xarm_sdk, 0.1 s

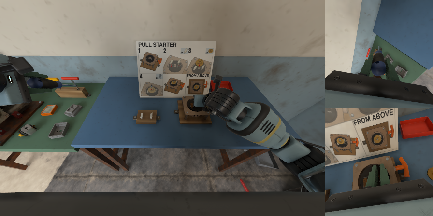R 588 -191 81, 73 -1 -68, -1 -100 0, 9. L 488 382 256, 75 11 -65, -64 -12 -76, 33. Base. Head 0 50. Camera 203 0 472, 64 0 -76, 0 -100 0
right.set_servo_cartesian([587.8, -191.0, 80.9, 179.8, -46.9, -0.4])
right.set_gripper_position(67)
left.set_servo_cartesian([488.0, 382.1, 256.4, -130.4, -1.0, -80.6])
left.set_gripper_position(255)
base.move(0.0, 0.0, 0.0)
head.move(-0.1, 49.9)

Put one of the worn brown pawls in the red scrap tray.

right.set_servo_cartesian([587.8, -191.0, 84.9, 179.9, -46.9, -0.4])
right.set_gripper_position(0)
left.set_servo_cartesian([487.9, 382.1, 256.6, -130.3, -1.0, -80.6])
left.set_gripper_position(185)
base.move(0.0, -0.2, 0.0)
